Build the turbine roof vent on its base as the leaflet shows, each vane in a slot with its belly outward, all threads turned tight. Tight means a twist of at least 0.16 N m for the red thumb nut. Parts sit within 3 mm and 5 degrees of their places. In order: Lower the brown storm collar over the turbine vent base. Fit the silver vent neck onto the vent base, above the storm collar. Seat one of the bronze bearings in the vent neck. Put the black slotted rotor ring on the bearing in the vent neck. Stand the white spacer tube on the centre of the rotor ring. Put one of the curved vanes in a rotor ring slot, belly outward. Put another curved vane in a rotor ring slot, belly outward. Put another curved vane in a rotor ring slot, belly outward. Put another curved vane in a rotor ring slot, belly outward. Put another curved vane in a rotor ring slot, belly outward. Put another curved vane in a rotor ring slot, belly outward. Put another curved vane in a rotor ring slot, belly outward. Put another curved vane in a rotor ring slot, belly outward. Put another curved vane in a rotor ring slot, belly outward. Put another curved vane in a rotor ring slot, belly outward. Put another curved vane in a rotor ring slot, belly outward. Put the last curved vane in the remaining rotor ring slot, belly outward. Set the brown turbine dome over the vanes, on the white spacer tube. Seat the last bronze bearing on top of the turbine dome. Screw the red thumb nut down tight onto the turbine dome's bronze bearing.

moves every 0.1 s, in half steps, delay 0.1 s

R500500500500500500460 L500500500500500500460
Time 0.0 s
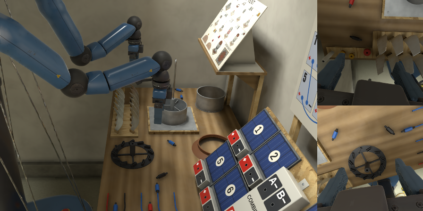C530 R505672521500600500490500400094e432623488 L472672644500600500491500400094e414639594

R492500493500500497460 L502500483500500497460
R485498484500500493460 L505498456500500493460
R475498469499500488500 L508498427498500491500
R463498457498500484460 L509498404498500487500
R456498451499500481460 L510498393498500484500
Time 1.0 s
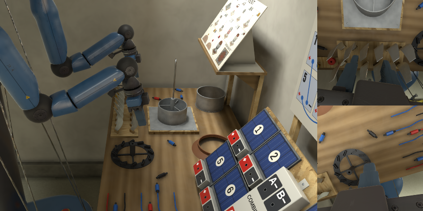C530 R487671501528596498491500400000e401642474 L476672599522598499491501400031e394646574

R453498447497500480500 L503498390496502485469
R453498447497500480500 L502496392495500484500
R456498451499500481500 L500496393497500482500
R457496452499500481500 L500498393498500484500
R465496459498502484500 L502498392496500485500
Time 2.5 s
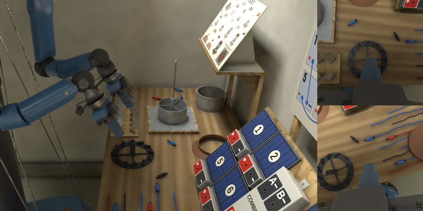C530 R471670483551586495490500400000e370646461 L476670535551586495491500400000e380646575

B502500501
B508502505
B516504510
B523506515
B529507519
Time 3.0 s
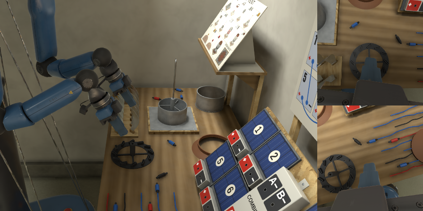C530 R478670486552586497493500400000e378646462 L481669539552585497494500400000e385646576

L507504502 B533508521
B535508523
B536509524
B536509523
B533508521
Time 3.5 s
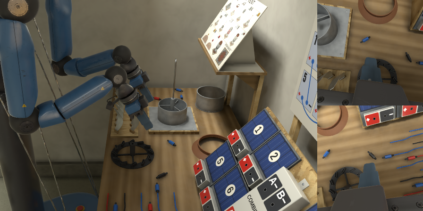C530 R501670500551586501502500400000e402646467 L499670552551586501502500400000e400646582

B528507519
B523506516
B517504511
B509502506
hold
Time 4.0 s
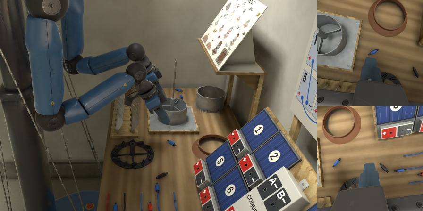C530 R513670509551586504507500400000e416646471 L510670562551586504508500400000e408646585

hold
hold
hold
hold
hold
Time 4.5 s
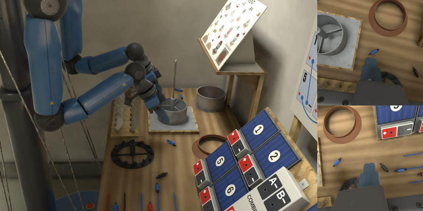C530 R512670509551586504507500400000e416646471 L509670561551586504508500400000e408646585

hold
hold
hold
R500504500 L500504500
R500518500e500518500 L500518500e500518500
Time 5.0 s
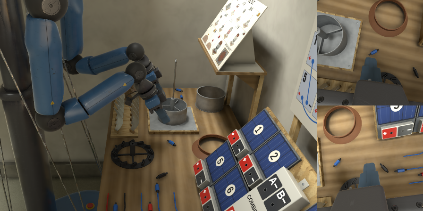C530 R513670509551586504507500400000e416646471 L509670561551586504508500400000e408646585

R500534500e500536500 L500534500e500536500
R500542500e500544500 L500542500e500544500
R500542500e500542500 L500542500e500542500
R500538500e501542502 L500538500e502542499
R500524500e501530502 L500524500e502530499
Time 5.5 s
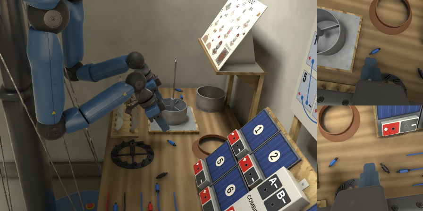C530 R513682509551586504507500400000e416657471 L509681561551586504508500400000e408657585

L500506500
hold
hold
hold
hold
R519506506500502500500 L524508505500502500500
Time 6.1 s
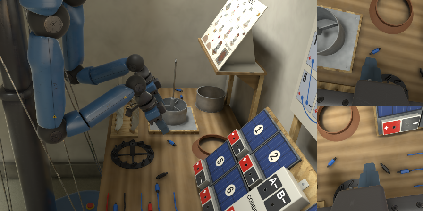C530 R513682509551586504507500400000e416658471 L509682561551586504508500400000e408658585

R540516513500504500500 L547516510500504500500
R560524518500506500500 L571524515500504500500
R574530522500506500500 L588530517500506500500
R581532525500506500500 L593532518500508500500
R581532525500508500500 L593532518500508500500
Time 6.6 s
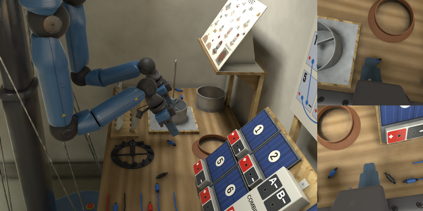C530 R527688513551586501503500400000e430658478 L526688565551586501503500400000e422658581

R581530525500508500500 L591530519502508499500
R578530524502508499500 L591528519502506499500
R578530524502508499500 L591530519499506498500
R577530523500506500500 L588530517499508498500
R563524521500504500500 L572524514500506500500
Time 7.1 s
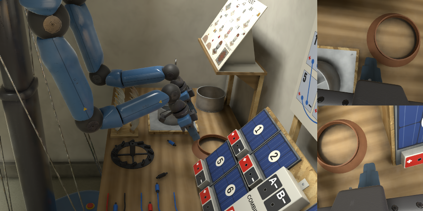C530 R549697520551586498495500400000e450654488 L551697570551586498496500400000e444654580

R544516515499504498500 L554516510500504500500
R520506507 L526506505
R504500502502500499500 L506500501
hold
hold
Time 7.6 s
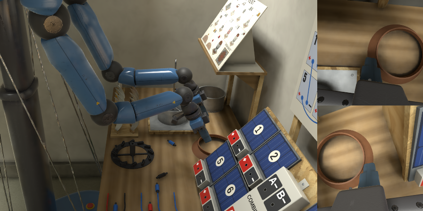C530 R558701523551586496493500400000e455651490 L561701572551586497493500400000e451651580

R513520500 L512520496
R526544501 L526544495
R536558501 L535558494
R540562500 L540562493
R536558498 L535558494
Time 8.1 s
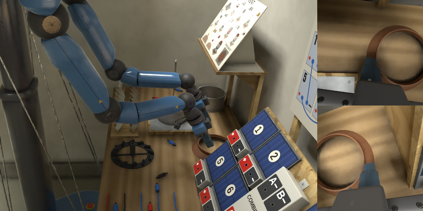C530 R564710523551586496493500400000e463647493 L567710571551586497493500400000e460647579

R529550499 L529548496
R524542499 L525542497
R520534500 L520534497
R512518506 L511518494
R504504509 L503504490
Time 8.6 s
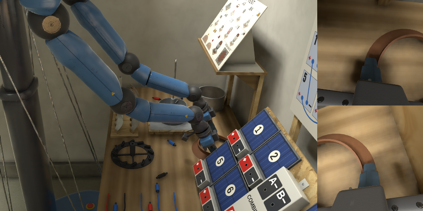C530 R571723523551586496493500400000e474640496 L574723569551586497493500400000e472638577

R499498508 L497500490
R498498507 L498498491
R499500506
hold
hold
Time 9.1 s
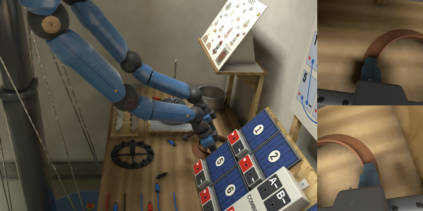C530 R571723524551586496493500400000e474639497 L574723568551586497494500400000e473638577

R499478506 L498476494
R492456506 L492454493499500498500
R474448505500498497500 L471448491499500496500
R453450500501496494500 L447450489498498494500
R436450500501494492500 L428452486498498491500
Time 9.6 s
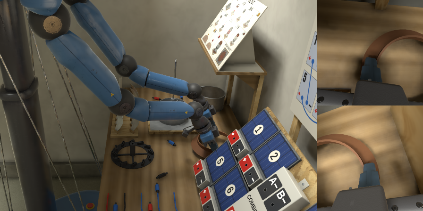C530 R568715524552585496493499400000e463647493 L571715568553585498494501400000e460647577

R422448498502494489500 L412450486498496491500
R414448499502494489500 L404452484498494491500
R412448498503492490500 L402452485497496490500
R413450497501492492500 L402452483497496492500
R414450494502494493500 L404450481498496494500
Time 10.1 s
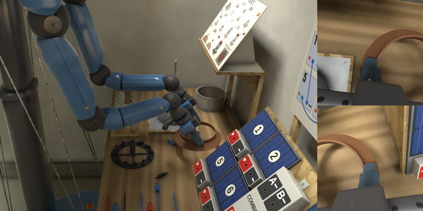C530 R545701521560580499499499400000e438657483 L546701566560580501499501400000e430657580

R415450493502494496500 L405452479498496497500
R414450492502492499500 L405452476497496500500
R416452488502492506500 L407454472498496504500
R419452481501494512500 L411454467496496511500
R430458480501494514500 L423460467496496515500
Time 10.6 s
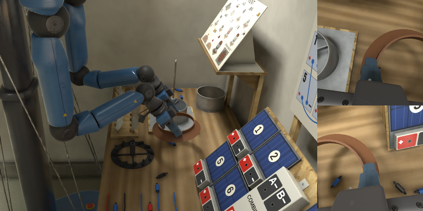C530 R522688517559581501504499400000e421658473 L520688561559580504505501400000e411658584

R446468485502494516500 L440470470496496515500
R467480492503496510500 L462480476497498512500
R486492501 L485490486
R496496505502498503500
hold
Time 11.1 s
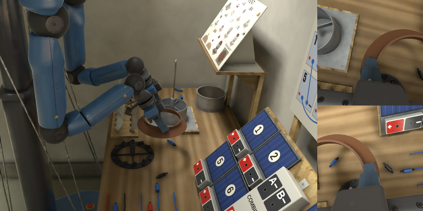C530 R512683512552586502506499400000e418658471 L509683557551586505508501400000e410658585

hold
L500496493
R498488507e500490500 L500488493e498490501
R500472507e500474500 L500472493e498474501
R500458507e500462500 L500458493e500462500
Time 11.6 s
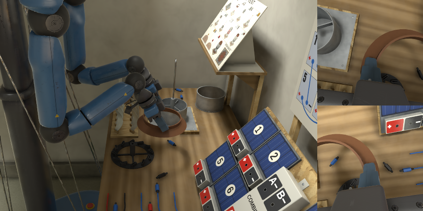C530 R512680512551586502507499400000e418656471 L509680557551586505508501400000e410656585

R499448508e503458500 L500448493e502458499
R498444507e503458500 L500444493e503458498
R500452507e501458502 L500452493e500458500
R500456507e500458500 L500458493e500458500
R499460508e499458498 L500460493e498458501
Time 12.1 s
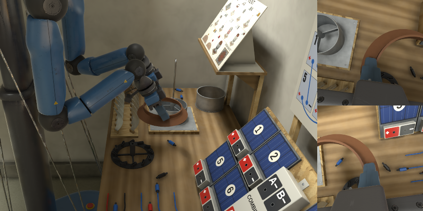C530 R512667512551586502507499400000e418644472 L509667557551586505508501400000e411644584

R499470508e495460496 L500470493e494460502
R498486507 L500486493
hold
R500498507
hold
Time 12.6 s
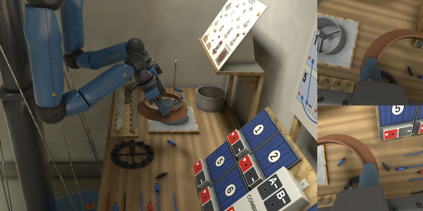C530 R512663512551586502507499400000e418639471 L509663557551586505508501400000e410639585

R500496507
hold
B499503500
B496510500
B493515500
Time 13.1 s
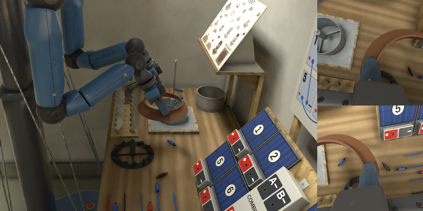C530 R511663513551586503507499400000e417639473 L508663558551586506508502400000e409639586

B493514500
hold
hold
B500500500
B500501500
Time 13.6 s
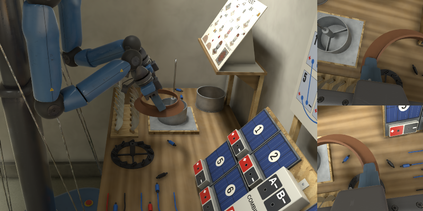C530 R509663518551586502507499400000e415639477 L506663563551586505508501400000e407639590

B499501500
B499502500
B498504500
B498505500
B498505500
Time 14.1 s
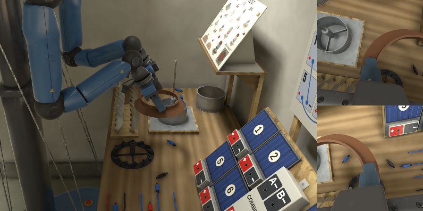C530 R508663520551586502507499400000e414639478 L505663564551586505508501400000e406639592

B498505500
B498505500
B497505500
B497506500
B497507500
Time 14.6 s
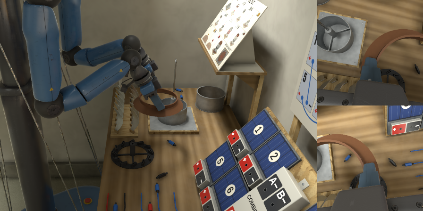C530 R507663522551586502507499400000e412639481 L504663566551586505508501400000e405639594

B497507500
B496507500
B496508500
B496508500
B496508500
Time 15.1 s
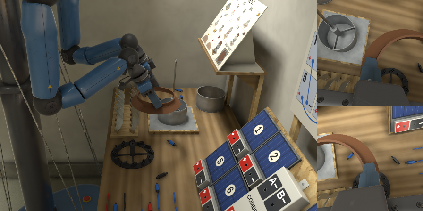C530 R504663526551586502507499400000e410639485 L501663570551586505508501400000e402639598

B496509500
B496509500
B496509500
B496509500
B496510500
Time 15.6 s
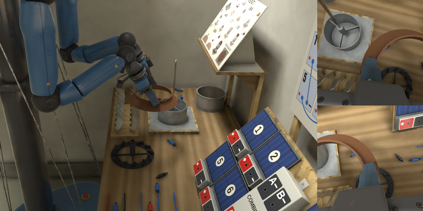C530 R502663531551586502507499400000e407639490 L499663575551586505508501400000e400639603

B495510500
B495510500
B496509500
B496509500
B495510500
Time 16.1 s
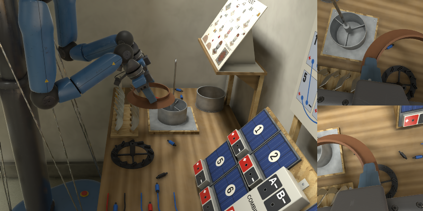C530 R499663536551586502507499400000e405639495 L496663580551586505508501400000e397639608

B495510500
B496510500
B496510500
B495510500
B495509500
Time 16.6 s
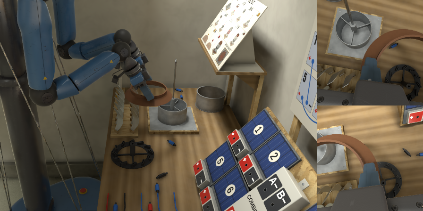C530 R496663542551586502507499400000e402639500 L493663586551586505508501400000e394639614

B496509500
B496508500
B496508500
B496508500
B497508500
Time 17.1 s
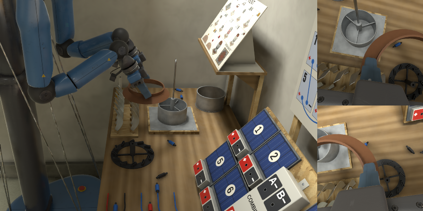C530 R493663546551586502507499400000e399639505 L490663590551586505508501400000e391639618

B497508500
B497508500
B496507500
B497506500
B497506500
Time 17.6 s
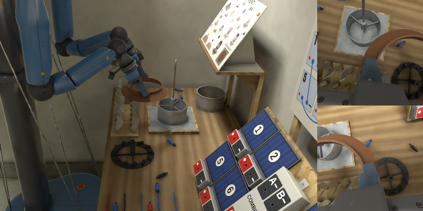C530 R491663550551586502507499400000e397639509 L488663594551586505508501400000e389639622

B497506500
B498505500
B498504500
B498504500
B498504500
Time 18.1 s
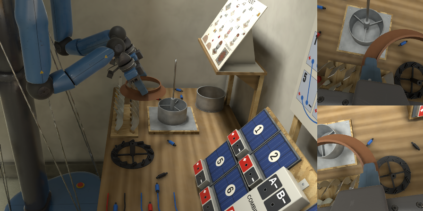C530 R490663553551586502507499400000e395639511 L487663597551586505508501400000e388639625

hold
B499502500
hold
B499502500
hold
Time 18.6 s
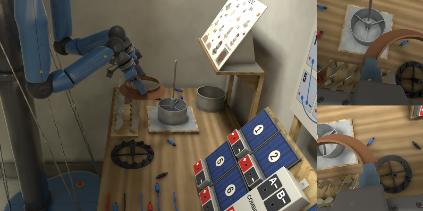C530 R489663554551586502507499400000e395639513 L486663598551586505508501400000e387639626

B499502500
B496508500
B491519500
B487528500
B485534500
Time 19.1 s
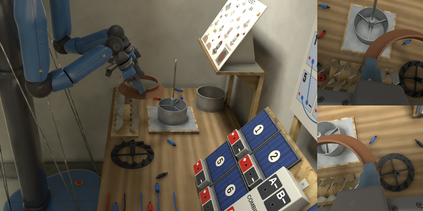C530 R486663559551586503507499400000e391639520 L483663604551586506508502400000e383639633

B483537500
B483537500
B484533500
B487527500
B491518500
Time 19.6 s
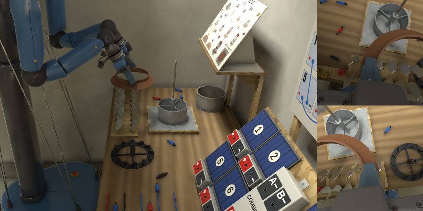C530 R475663580551586502507498400000e381639538 L471663624551586505508501400000e373639651

B496508500
hold
hold
hold
hold
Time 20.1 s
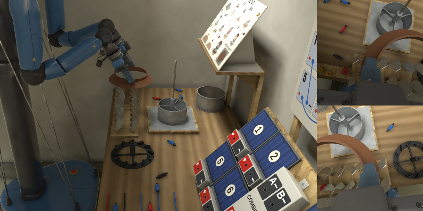C530 R474663580551586502507499400000e380639540 L471663624551586505508502400000e372639653

hold
R508476514504498482500 L510478500500502483500
R525456514506500468500 L526456501501502467500
R540438513506500468500 L542436499501502467500
R551424512505498476500 L553422498501502477500
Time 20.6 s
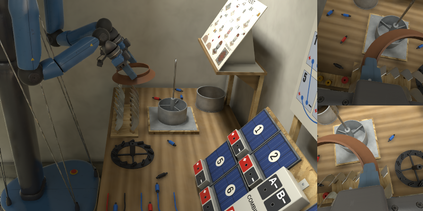C530 R479655582565576503506499400000e378639539 L476655626565576507508502400000e370639654

R563416508504498495500 L564416495498502494500
R570416508501498512500 L571418495497502512500
R578424507499498523500 L580424493495502524500
R584434505500500527500 L586434491496502528500
R592450507501500522500 L593452491497502522500
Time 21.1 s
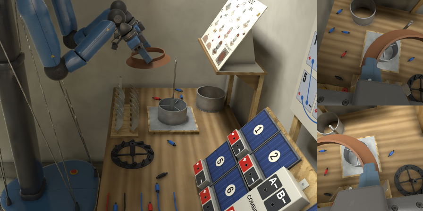C530 R498635582557582503506499400000e408636554 L496635626556582506508502400000e402635642

R598470507502498513500 L597472493497502512500
R594494510 L594494495
R587516510 L588514497
R564548510 L565548497497502500500
R540576510502498499500 L542576496
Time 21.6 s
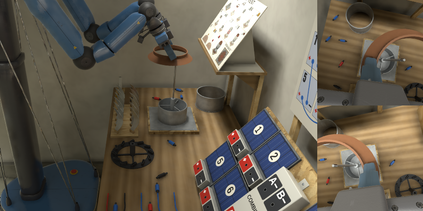C530 R523637582551586503506500400000e427627558 L520637627551586505507502400000e422626640

R520594507 L522592496
R510598507 L511598494
R505600506 L505600494
R504600505 L505600494
R502600506 L504602495
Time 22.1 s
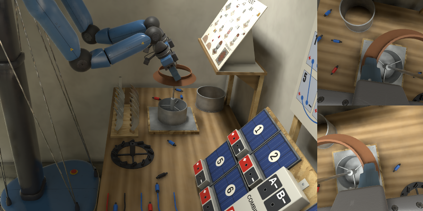C530 R527664583551586503506500400000e422630556 L524664627551586505507502400000e417629641

R500602507 L501602494
R499602508 L499602496
R498596507 L499598496
R498578507 L498580494
R498558507 L498556494
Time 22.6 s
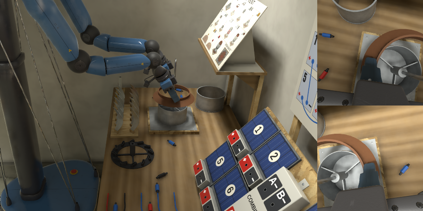C530 R527691583551586503506500400000e422631556 L524691627551586505507502400000e417629642

R499530506 L498530494
hold
hold
hold
R500518507 L502518496
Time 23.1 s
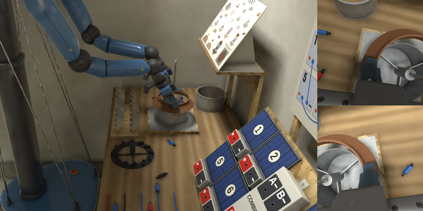C530 R527695583551586503506500400000e422630556 L524695627551586505507501400000e417629642

R503540508 L505540496
R502556506 L504554495
R500562507 L502562496
R500562507 L501562494
R501556504 L498562491
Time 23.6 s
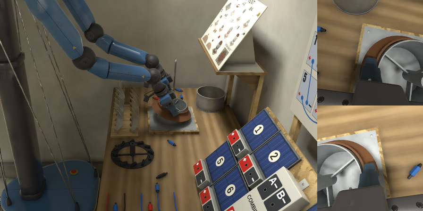C530 R527707584553585503506500400000e428627558 L525707628552585505507501400000e424625641

R498568504 L498570491
R498580504 L497582492
R495582504 L496582491
R526524501501500504500 L526524501501500504510
L524522499500500503505
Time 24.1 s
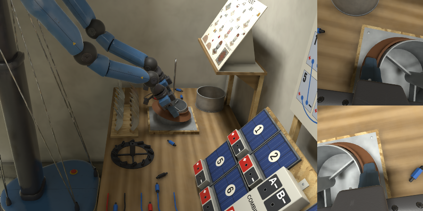C530 R528708583556583503506500400000e430625558 L526708628555583506507502400000e427623640

hold
hold
hold
R509514498 L512516499
R508510497500500503500 L508510501497500502500
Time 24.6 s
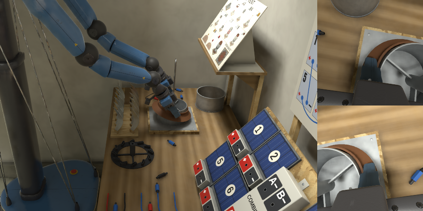C530 R530708583555583504506500400000e430625558 L527708629554584505507502400000e427624640

R505508496498500511500 L506508501497500510500
R501508494499500518500 L503508500498500517500
R498508494498500524500 L502508499497500522500
R496508495497500527500 L498508497495500524500
R494506495499500526500 L495506496497500522500e552452496
